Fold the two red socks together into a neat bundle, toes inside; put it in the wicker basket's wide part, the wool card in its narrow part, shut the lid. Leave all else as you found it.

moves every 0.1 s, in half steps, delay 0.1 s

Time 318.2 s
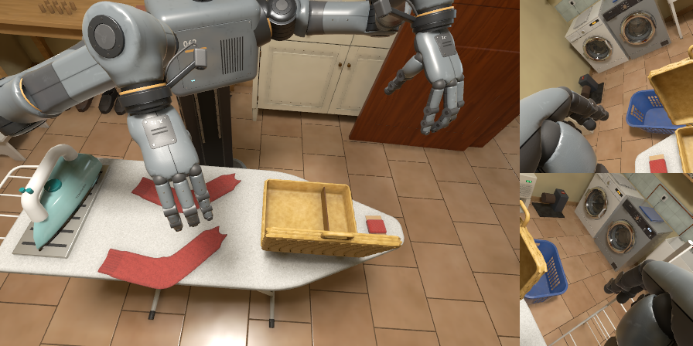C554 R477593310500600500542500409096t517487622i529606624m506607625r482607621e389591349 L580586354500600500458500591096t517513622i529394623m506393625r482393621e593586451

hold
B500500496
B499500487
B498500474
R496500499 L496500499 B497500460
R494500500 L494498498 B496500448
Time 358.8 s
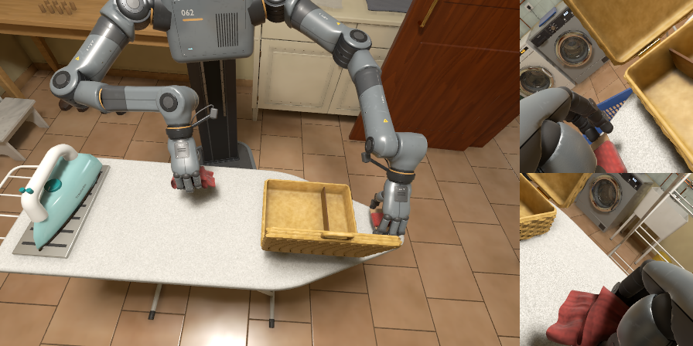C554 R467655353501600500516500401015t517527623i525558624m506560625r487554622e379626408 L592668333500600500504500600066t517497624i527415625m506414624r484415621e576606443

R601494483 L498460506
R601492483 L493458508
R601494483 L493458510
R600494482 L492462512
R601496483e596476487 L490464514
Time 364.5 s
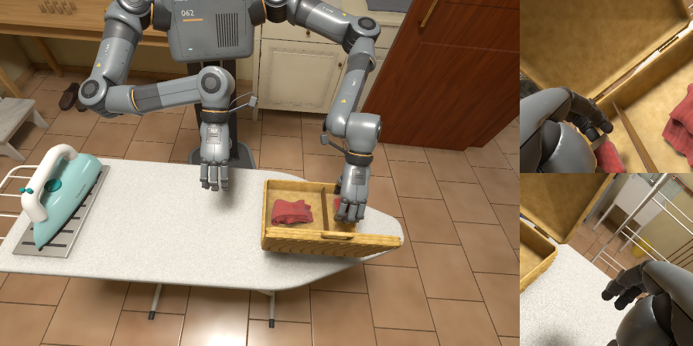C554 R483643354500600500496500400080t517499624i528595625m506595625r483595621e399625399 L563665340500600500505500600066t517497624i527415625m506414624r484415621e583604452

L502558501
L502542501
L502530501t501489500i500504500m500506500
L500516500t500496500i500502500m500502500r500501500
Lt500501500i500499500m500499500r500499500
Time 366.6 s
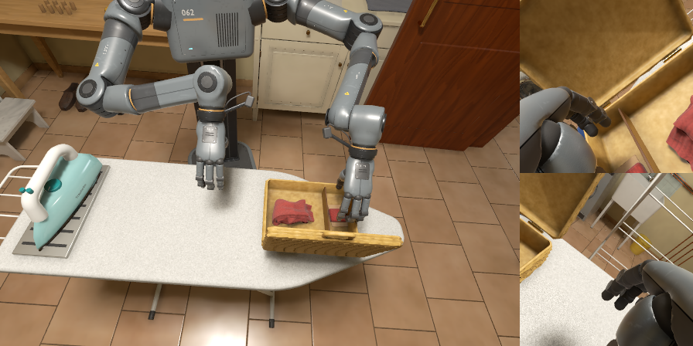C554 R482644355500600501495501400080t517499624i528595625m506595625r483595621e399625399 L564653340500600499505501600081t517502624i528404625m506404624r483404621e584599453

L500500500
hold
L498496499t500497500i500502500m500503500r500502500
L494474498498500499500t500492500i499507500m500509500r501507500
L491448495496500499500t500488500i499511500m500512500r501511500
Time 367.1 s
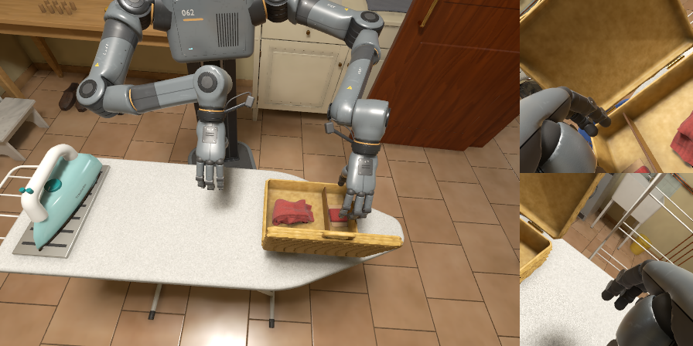C554 R482644354500600501495501400080t517499624i528595625m506595625r483595621e399625399 L564651340500600500505500600080t517502624i528405625m506405624r483405621e584598453

L487422494494500500500t500489500i499511500m500512500r501511500
Re498500499 L483408493491502501500t500489500i499510500m500512500r501511500e501466502
L481398492489502501500t500490500i499511500m500510500r501511500e499462498
L480398490492500500500t500492500i500504500m500505500r500505500
L479404481491500501500t500498500i500505500m500503500r500505500
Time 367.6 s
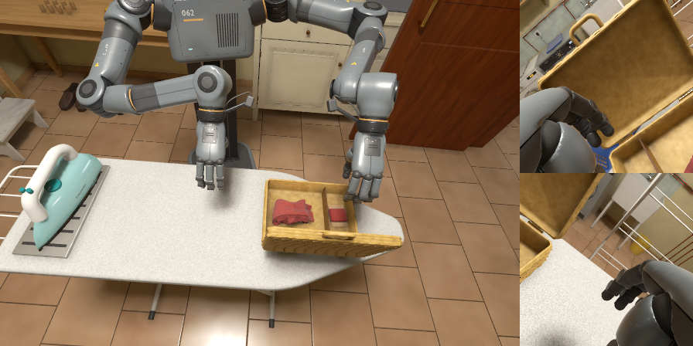C554 R482644354500600501495501400080t517499624i528595625m506595625r483595621e399625399 L560630337500600493506507600047t517486624i526421625m506423625r485421621e584590453

L476408470489500501500t500498500
L470422453487500500500i500504500
L467436436485500500500i500501500
L463454422483500501500t500499500
L463470416483500501500
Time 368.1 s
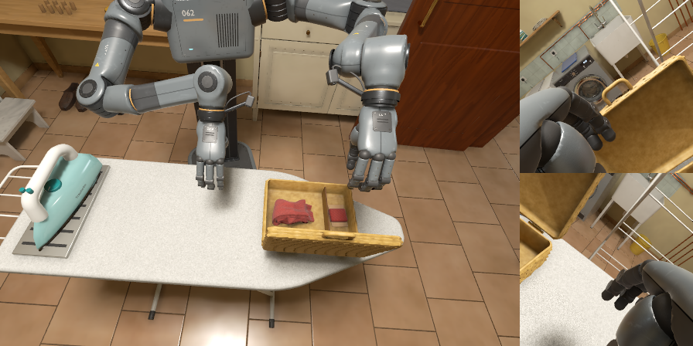C554 R482644355500600501495501400080t517499624i528595625m506595625r483595621e399625399 L552606325499598481506519598039t517481624i526426625m506426624r485426621e576585441

L468480421485500500500e448496444
L472488433487500500500e453496456
L480490450489498501500
L485494466492498500500
L493498483
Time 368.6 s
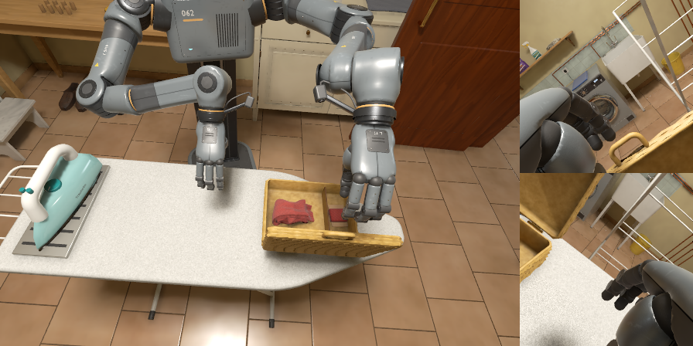C554 R482644354500600501495501400080t517499624i528595625m506595625r483595621e399625399 L544601307498596471505529596039t517481624i526426625m506426624r485426621e565585431

L500500494
hold
hold
L495528490
L488554478
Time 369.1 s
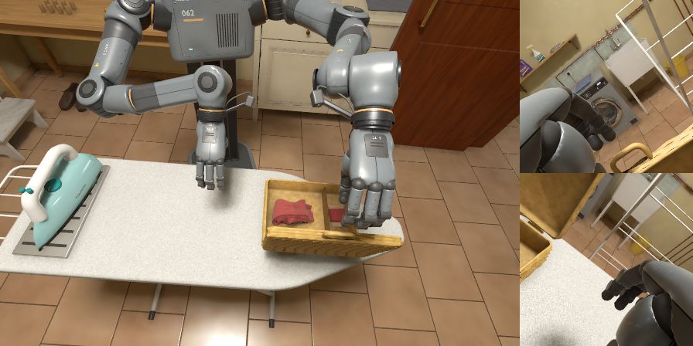C554 R482644354500600501495501400080t517499624i528595625m506595625r483595621e399625399 L543601305499595469505531595039t517481624i526426625m506426624r485426621e563585429

L490558478
L497540491498500499500t500499500i500501500m500501500
L502514520494500500500
L504492547487500500500m500500501r500501500
L507484571481500500500t500499500m500501500
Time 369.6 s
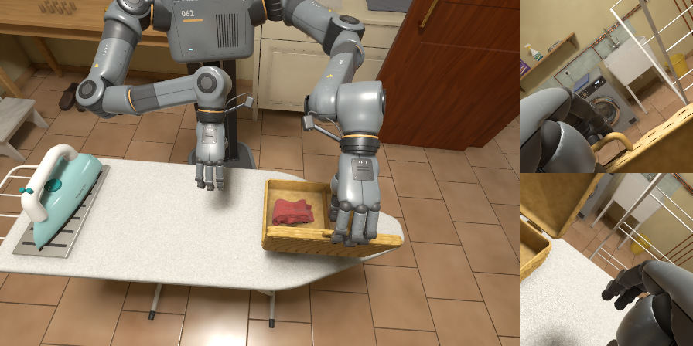C554 R482644354500600501495501400080t517499624i528595625m506595625r483595621e399625399 L542611304499594466505534594037t517480624i526427625m506426625r485426621e567591432

L505488585477500501500i500502500r500502500e584516586
L504498591477500501500t500498500m500502500
L502506595477500499500t500498500m500502500
L503514593479500500500t500495499i500503499
L504522591479500502500t500499500i500501500r500501500
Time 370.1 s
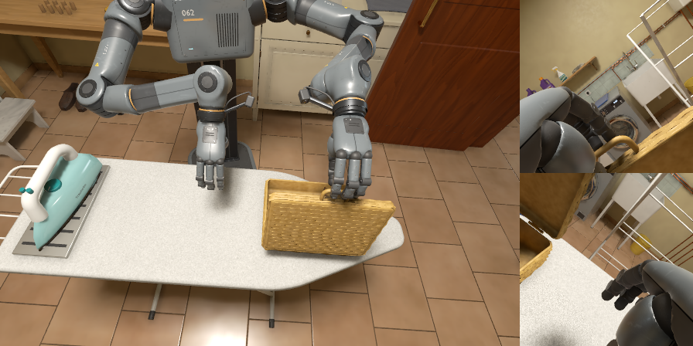C554 R482644354500600501495501400080t517499624i528595625m506595625r483595621e399625399 L543610327498585447505553585034t517478624i526428625m506428625r485428621e586598456

L505532592477500501500m500501500
L504542591477500499500t500501500
L503556585479500500500m500501500
L504566576481502500500
L505572566483502501500
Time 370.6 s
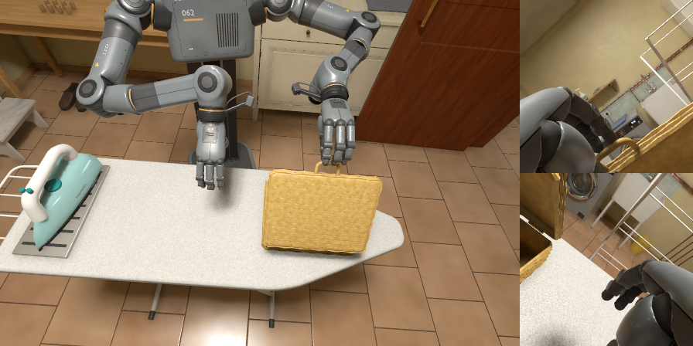C554 R482644355500600501495501400080t517499624i528595625m506595625r483595621e399625399 L544620351497572431504569572032t517477623i526429625m506429625r485429621e591613482

L505574554487500500500t500502500i500498500m500497500r500498500e476588572
L506574542489498501500t500504500i500496500m500495500r500496500e467584559
L505570533492498500500t500502500i500498500m500498500r500498500e459584552
L505566525496500501500t500506500i501494500m500494500r499494500e456576543
L503562518498500501500t500502500i500498500m500499500r500498500e454568534
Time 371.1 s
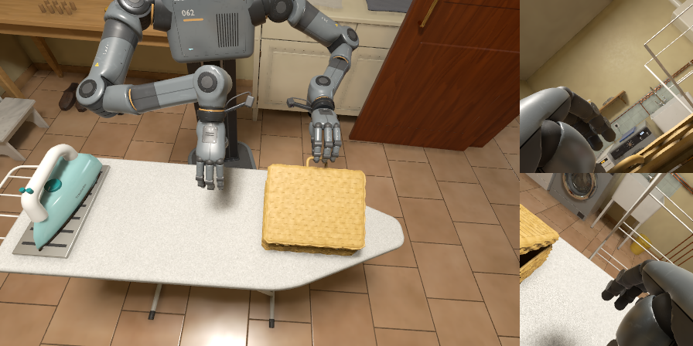C554 R482644354500600501495501400080t517499624i528595625m506595625r483595621e399625399 L545638363496564423504577564038t517480623i526426625m506426625r485426621e582635498

L503556511498500499500t500507500i501493500m500493500r499493500e454558526
L500548506498500499500t500501500i500499500m500499500r500499500e454552519
L501540504t500506500i501494500m500494500r499494500e458546514
L501534502e459540511
L501526502498500499500e464532508
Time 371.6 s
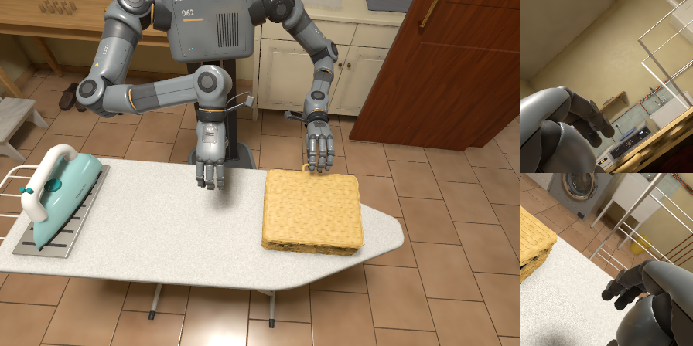C554 R482644354500600501495501400080t517499624i528595625m506595625r483595621e399625399 L545650365496562422504578562049t517486623i526421625m506420625r484420621e572647502

L499520502
L499518502
L500512500499500502500
L500510500
L500512500
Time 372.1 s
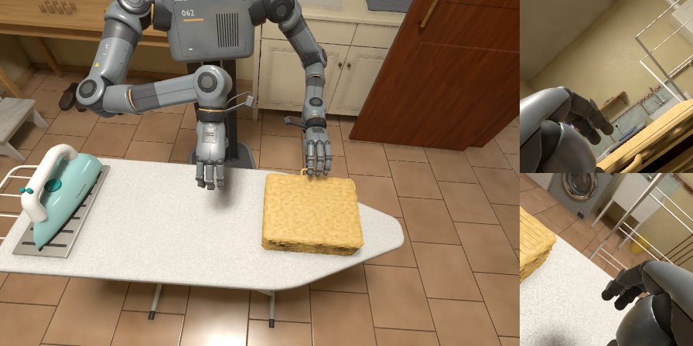C554 R482644354500600501495501400080t517499624i528595625m506595625r483595621e399625399 L545656365496561421504579561056t517490623i527417625m506417625r484417621e563655504

L499512502
L499510502
L500508500
L501506502
L501504517
